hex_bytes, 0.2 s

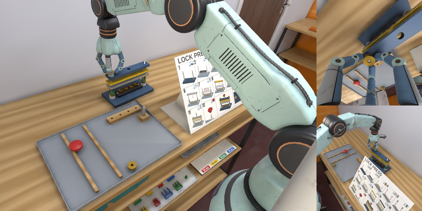R -152 461 745, 0 100 0, 89 0 -46, 30, tips 0 -26 147, 21 12 147, -13 16 145. Base. Camera 612, 6 64 77, 100 -9 0

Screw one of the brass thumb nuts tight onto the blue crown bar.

800800800800800800BAE80081380680C8047FB7BC7DF80C800800800
